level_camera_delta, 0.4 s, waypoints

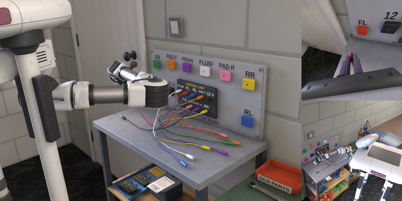R -102 466 1408, 29 71 65, 91 0 -41, 11. Camera 572, -2 34 94, 100 7 0

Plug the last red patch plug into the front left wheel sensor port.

R514514514499537500489
